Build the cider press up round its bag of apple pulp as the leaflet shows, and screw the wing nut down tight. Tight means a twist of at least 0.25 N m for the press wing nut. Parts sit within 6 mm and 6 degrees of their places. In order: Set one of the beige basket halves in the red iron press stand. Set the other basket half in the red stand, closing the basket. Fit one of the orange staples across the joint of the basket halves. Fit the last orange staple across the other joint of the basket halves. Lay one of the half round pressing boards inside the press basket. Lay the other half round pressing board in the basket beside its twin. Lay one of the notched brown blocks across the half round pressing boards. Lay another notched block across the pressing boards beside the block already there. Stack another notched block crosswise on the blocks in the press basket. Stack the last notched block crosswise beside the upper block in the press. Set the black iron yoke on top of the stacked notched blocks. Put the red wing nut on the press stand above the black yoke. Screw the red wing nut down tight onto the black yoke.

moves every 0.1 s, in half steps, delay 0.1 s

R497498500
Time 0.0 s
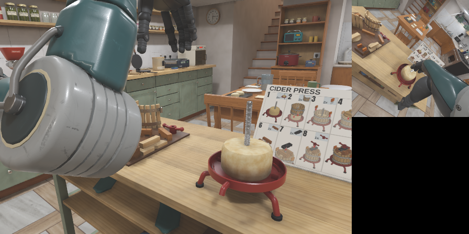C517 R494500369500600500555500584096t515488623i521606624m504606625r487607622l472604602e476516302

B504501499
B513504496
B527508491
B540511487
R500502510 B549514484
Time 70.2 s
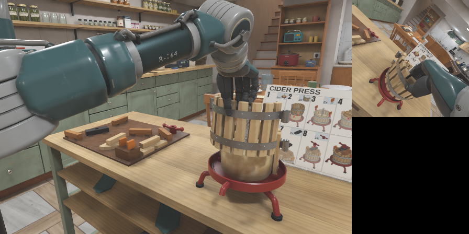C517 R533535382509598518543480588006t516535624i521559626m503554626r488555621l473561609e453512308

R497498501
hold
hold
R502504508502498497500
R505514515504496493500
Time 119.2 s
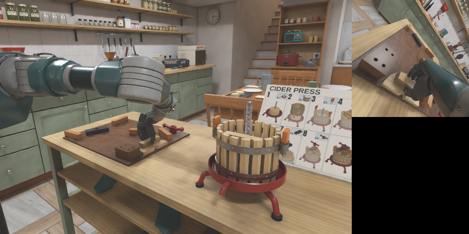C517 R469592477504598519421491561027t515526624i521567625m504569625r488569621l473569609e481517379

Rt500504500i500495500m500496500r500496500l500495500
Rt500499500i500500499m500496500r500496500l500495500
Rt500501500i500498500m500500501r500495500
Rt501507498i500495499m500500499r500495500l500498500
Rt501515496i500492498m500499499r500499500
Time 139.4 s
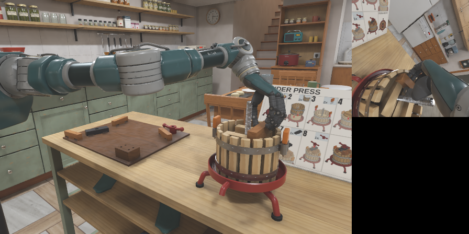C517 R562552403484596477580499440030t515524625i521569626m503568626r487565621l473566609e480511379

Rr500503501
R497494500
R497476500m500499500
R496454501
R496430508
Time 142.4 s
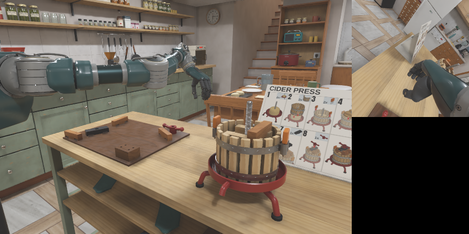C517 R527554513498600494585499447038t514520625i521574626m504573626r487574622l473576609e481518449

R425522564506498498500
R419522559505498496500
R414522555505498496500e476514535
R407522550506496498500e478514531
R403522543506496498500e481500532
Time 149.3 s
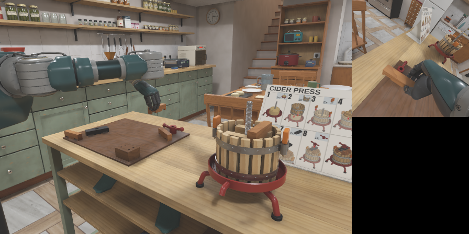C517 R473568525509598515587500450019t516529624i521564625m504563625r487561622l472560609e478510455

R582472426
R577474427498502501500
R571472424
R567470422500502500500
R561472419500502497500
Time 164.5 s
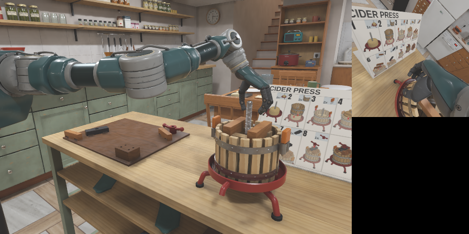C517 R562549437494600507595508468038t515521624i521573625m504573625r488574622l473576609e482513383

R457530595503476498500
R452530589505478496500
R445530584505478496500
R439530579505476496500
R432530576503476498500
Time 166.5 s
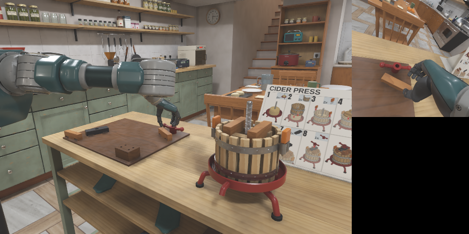C517 R487583505493598516589499545038t515521624i521573625m504573625r488574622l473576609e487519405

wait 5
R499498498
hold
hold
hold
R501508494
R504520492t500502500i500498500m500498500r500498500l500498500
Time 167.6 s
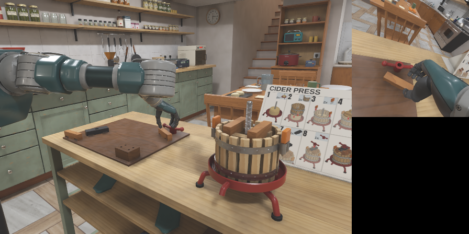C517 R487585505493598516589499546038t515521624i521573625m504573625r488574622l473576609e487519405

R504534492t500504500m500499500
R504540495t500501500m500499500
R500536497t500504499i500498499
R499524496t500499500i500499500m500499500
R498510497
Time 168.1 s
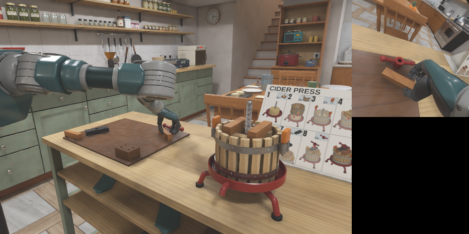C517 R488593504493598516589499546033t515524624i521571625m504572625r488572622l473574609e487521406

Ri500501501
R497498500
Rt500502500i500497500m500498500r500497500l500498500
Rt500504500i500494499m500496500r500495500l500495500
Rt500504500i500494499m500496500r500495500
Rt500504500i500495500m500496500r500495500l500495500
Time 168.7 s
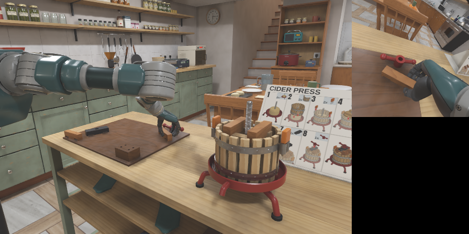C517 R488594503493598516589499546029t515524624i521568625m504569625r488569622l473572609e487521406

Rt500504500m500496500r500495500l500495500
Ri500496500m500496500r500495500l500495500
Rt500499500i500501500m500496500r500495500l500495500
Rm500496500r500499500l500495500
Rt500503500i500499500m500501500r500499500
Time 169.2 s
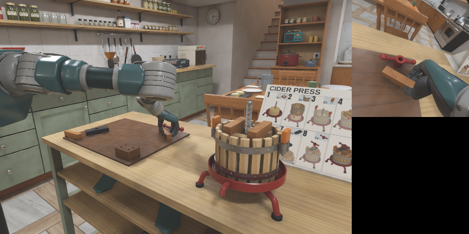C517 R488594503493598516589499546022t515527625i521564626m504563625r488562622l473564609e487521406

Rt500510498i500494499m500501500r500499499
Rt501517496i500491498m500498499r500497499
Rt501518494i500490497m501496498
R499496498t501517495
R499478498t501517495i499489497m500495499l499499500
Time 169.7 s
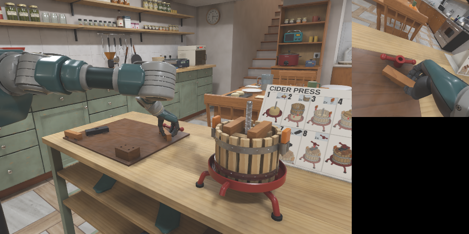C517 R488594503493598516589499546019t515529624i521564626m504563625r488562622l473560609e487521406

R498454497
R500428487r500497499
R504414472500498500500
R509418448500494500500
R513430428498492501500e481474412
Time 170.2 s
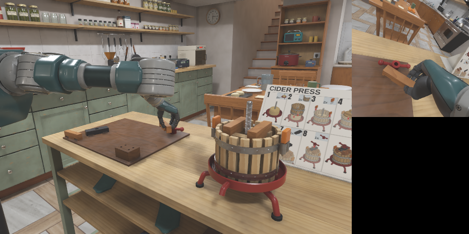C517 R489582501493598516589499546019t516529624i520563626m504562625r487561622l472559609e487517400

R517444412500490500500e469478396
R519450403500490500500e457480387
R521452399500490500500e447480387
R521452399500488500500
R523454400500488500500
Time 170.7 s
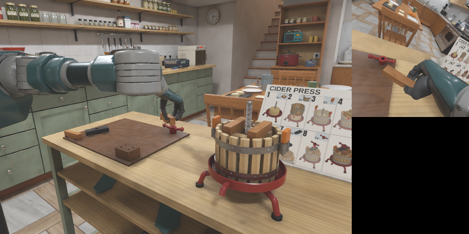C517 R494567479492599515585499553019t516529624i520563626m504562625r487561622l472559609e478511374

R525454401500490500500
R531454404500490503500e431490422
R535452406500490503500e434496432
R539452408500488500500t499517495e440500447
R541454409500488500500e449502459
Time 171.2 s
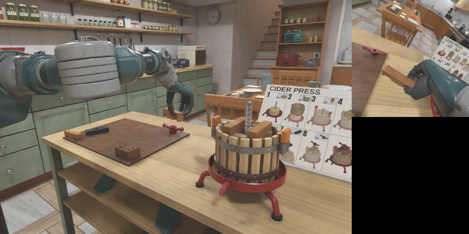C517 R501555454489598514579500561019t516529624i520563626m504562625r487561622l472559609e460508352

R544454412500490500500e462514469
R548454414500490500500
R552456416500488500500
R556456418498488501500
R559452423497490500500
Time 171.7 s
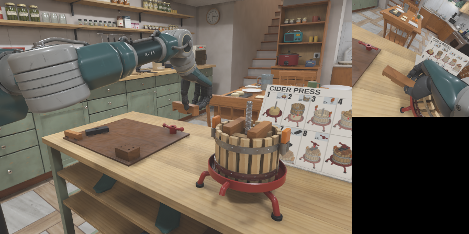C517 R514543430488598514573499568019t515529624i520563626m504562625r487561622l472559609e450510344

R561452424499490498500
R565454426500488500500
R567454427500488500500
R570454427498490501500
R569454428497490500500
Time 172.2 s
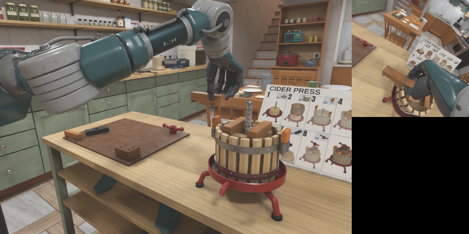C517 R531531410487598512566499575019t515529624i520563626m504562625r487561622l472559609e454510347

R563462435499490498500
R557474442499492498500
R543498455500494500500
R532520469498496501500
R517542482497498500500
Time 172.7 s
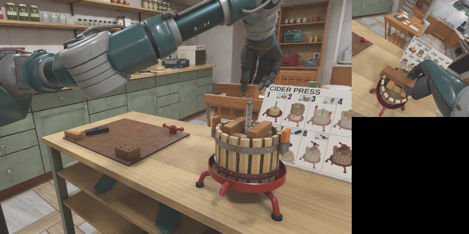C517 R547524394485598512559499580019t515529624i520563626m504562625r487561622l472559609e465506357

R505550494
R499542498
R497526502
R497512502500500500500
hold
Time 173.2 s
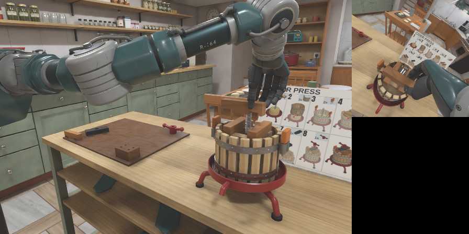C517 R549534391485598511559500581019t515529624i520563626m504562625r487561622l472559609e466510357

hold
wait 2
R498500504
R496500505
hold
hold
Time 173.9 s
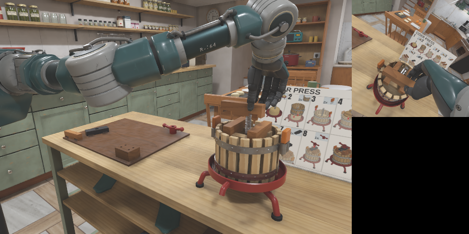C517 R549535391485598511558500581019t515529624i520563626m504562625r487561622l472559609e466510357

hold
R498506504
R502514506500500497500
R503522508502500496500
R503528508502500496500
R502530506502500496500
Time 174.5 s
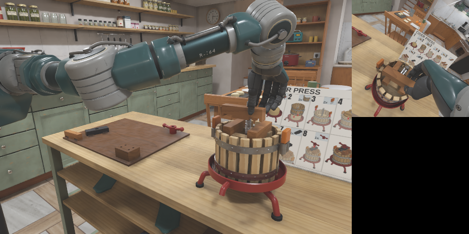C517 R550538392487598511559498581019t515529624i520563626m504562625r487561622l472559609e465512357

R499528506
R498524504
R498522504
R500516503
R498510501
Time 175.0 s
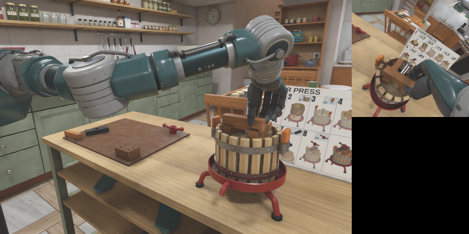C517 R551545393488599512558497581019t515529624i520563626m504562625r487561622l472559609e464515356

R497506502t498517495i500489496m501495497
hold
R497500502
hold
Rt499513497i500492498m500497499r501498500
Rt500504499i500497499m500499500r500499500
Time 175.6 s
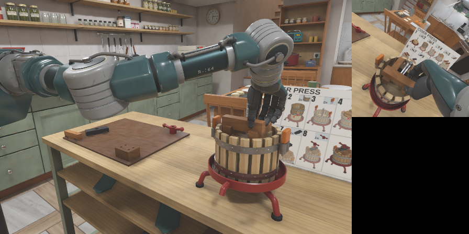C517 R551546393488599512558497581019t514529624i521563625m504562625r487561622l472559609e464516356

Rt500499500i500501500m500501500r500501500l500501500
Rt500499500i500501500m500501500l500502500
Rt500499500i500502500m500502500r500502500l500503500
Rt500498500i500502500m500503500r500503500l500503500
Rt500496500i500504500m500504500r500504500l500504500
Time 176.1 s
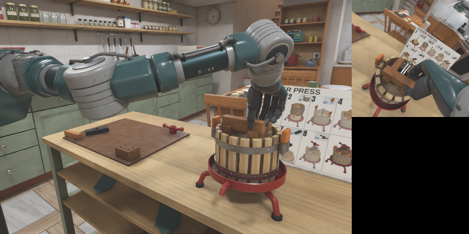C517 R551546393488599512558497581023t515526625i521565625m504564625r487563622l472561609e464516356

Rt500497500r500504500
Rt500499500m500502500r500505500l500507500
Ri500501500l500507500
R497494502m500501500
R497476502
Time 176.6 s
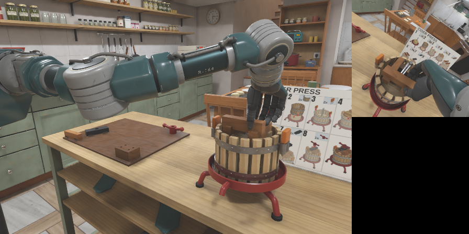C517 R551546393488599512558497581030t514524625i521569625m504568625r487569622l472569609e464516356

R497452502
R494428509
R489416518t500498500i500503500m500503500r500502500l500503500
R481428534499500498500t500497500i500504500m500504500r500504500l500504500
R473448550
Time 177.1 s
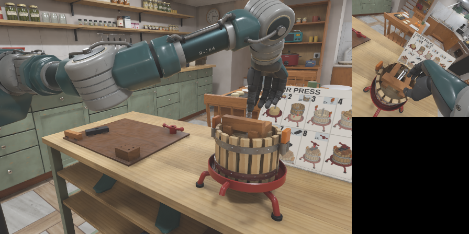C517 R550533394488599512558497581031t514523625i521570625m504570625r487571622l472572609e466511357

R463474568498500497500
R457496583
R451514595498498497500
R447522600
R445526604498500497500
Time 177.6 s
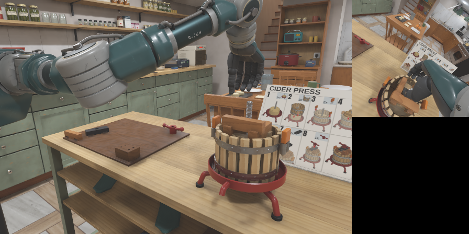C517 R541528411491599510558497581037t514521625i521573626m504573625r487574622l472575609e463510354

R444526605498500497500
R444528605
R445528604499500498500
R445528604498500497500
R445526604498498497500
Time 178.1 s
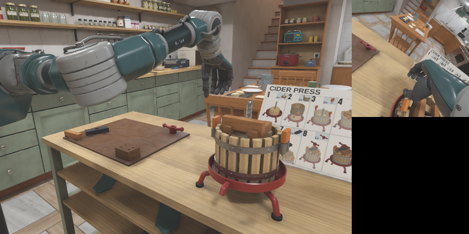C517 R527535438493599508558498581037t514521625i521573626m504573625r487574622l472575609e464509355

R444526602498498497500
R445526604498500497500
R444526602499500496500
R443526601499500496500
R442526596498500497500
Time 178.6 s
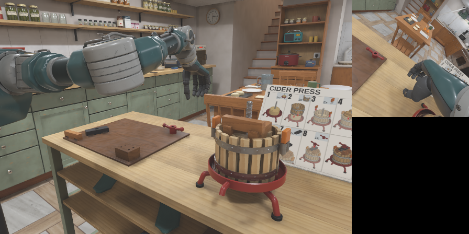C517 R513542464496600505557498582037t514521625i521573626m504573625r487574622l472575609e472507365

R440526593498498497500
R434526585498498497500
R429526579498500497500
R424526572498500497500
R419526566
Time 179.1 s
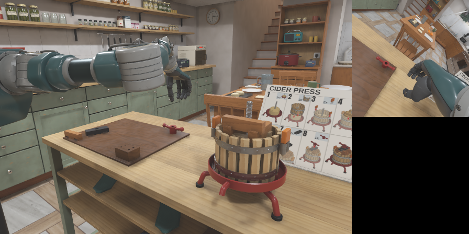C517 R498549487499600503557498582037t514521625i521573626m504573625r487574622l472575609e481509382

R416526558498500497500
R411526552498500497500
R407528545498498497500
R405528539498498497500
R400526533496498495500e507522582
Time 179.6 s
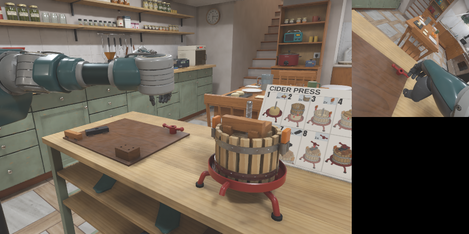C517 R476556502501600501557499582037t514521625i521573626m504573625r487574622l472575609e487515401

R395526527e503518583
R390526520498500497500e498524587
R386528515498500497500e491530594
R384528512498500497500
R383528511498500497500
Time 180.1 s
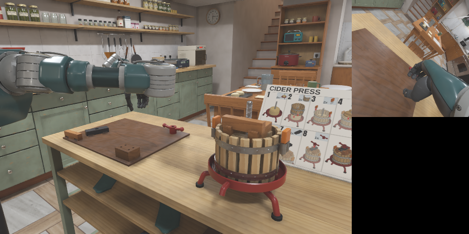C517 R450563509504600499556499583037t514521625i521573626m504573625r487574622l472575609e487522424

R383528511498498497500
R383526511498498497500
R384528510496500498500e444526612
R383528511496500498500e436502614
R383526511498498497500e430476613
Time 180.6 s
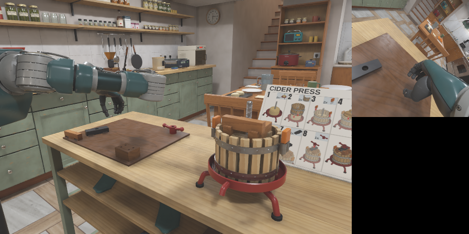C517 R420571511507600497556499583037t514521625i521573626m504573625r487574622l472575609e476531454

R383526511498498497500e416464611
R384526510496500495500e405458607
R384526510e395454597
R383526511498500497500e388448587
R387526510e384452572
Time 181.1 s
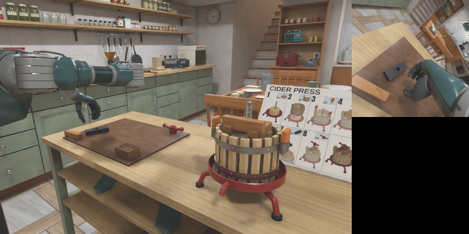C517 R391578514511599494555499583037t514521625i521573626m504573625r487574622l472575609e453523483

R399528509496498498500e395470554
R418528507e410478537
R448526504e443490521
R476518501
R492510499500500500500
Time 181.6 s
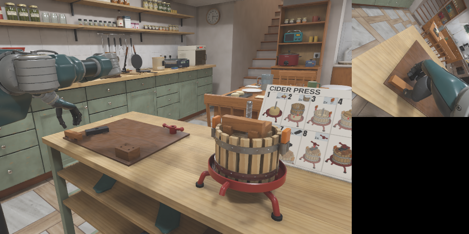C517 R368585516513599492555500584037t514521625i521573626m504573625r487574622l472575609e428515496

hold
R499500498
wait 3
R499500498
R499500496
hold
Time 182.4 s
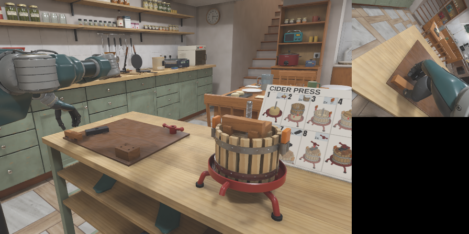C517 R367586516512599492555500584037t514521625i521573626m504573625r487574622l472575609e427516496

hold
hold
R498508501
R498516501501498502500t501501500i500498500m500499500r500498500l500498500
R498526501
R498530501m500499500l500499500
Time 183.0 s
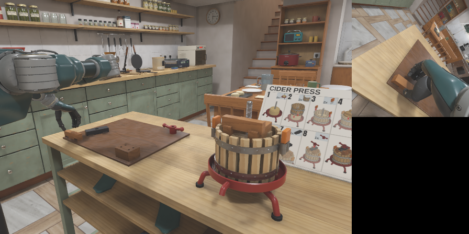C517 R367588516512599492554500584037t515521625i521573626m504573625r487574622l472575609e428517496

R497528500t500501500
R497518500
R497508500
hold
hold
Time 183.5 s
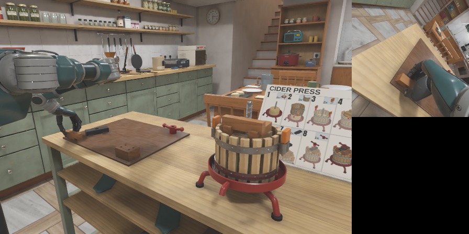C517 R367594517512599492554500584034t515522625i521571625m504572625r487572622l472574609e427520496

Rt500503500i500497500m500498500r500496500l500497500
Rt500505500i500495500m500496500r500494500l500495500
Rt500505500i500494500m500496500r500494500l500495500
Rt500505500i500494500m500496500r500494500l500495500
Rt500505500i500494500m500496500r500494500l500495500
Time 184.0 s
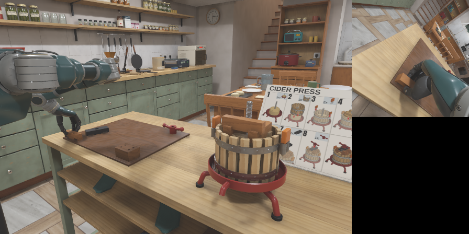C517 R367594517512599492554500584025t515527625i521566626m504568625r487566622l472569609e427520496

Rt499500500i500499500m500496501r500494499l500495500
Rt500500499m500496500r500500499l500495500
Rm500495500l500495500
Rm500494500l500495500
Rt500506499i500496499m500499499r501500500l500498500
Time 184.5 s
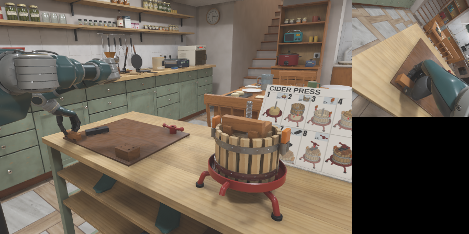C517 R367594517512599492554500584022t515526624i521564626m504562626r487563621l472561609e427520496

Rt501513497i500493498m500499498
Rt501519495i500491497m500497498r500498500
R499496498t501518495i499490497m500495498
R499478498
R505456496r500498499
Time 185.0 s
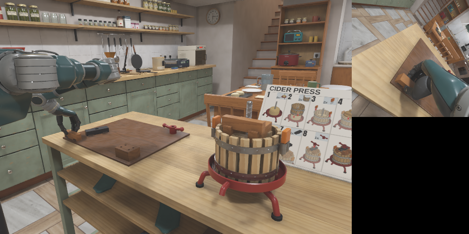C517 R367593517512599492554500584019t515529624i521563625m504563625r487563622l473559609e427520496

R528442494e536458491
R556442491e562452479
R582452486e578440467
R601464481e589434453
R608472481499502498500e594446442
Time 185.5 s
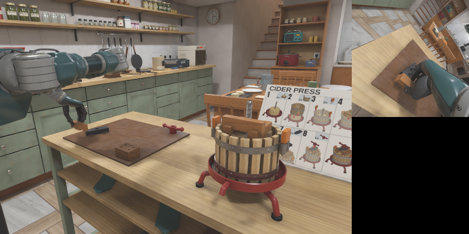C517 R380581515512599493554500584019t515529624i521563625m504563625r487562621l473559609e438510492

R608472481e600464430
R608472481e597474419
R608472481e596478408
R608472481500502497500e593482400
R608472481e584496392
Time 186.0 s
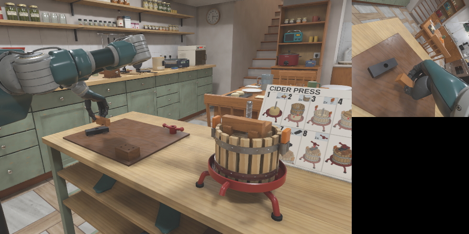C517 R409574510512599492555500584019t515529624i521563625m504563625r487562621l473559609e463500473

R607472482e579506383
R608474481499502498500e568510378
R608472481e558508374
R607472479e545512373
R605472476502502499500e535518374
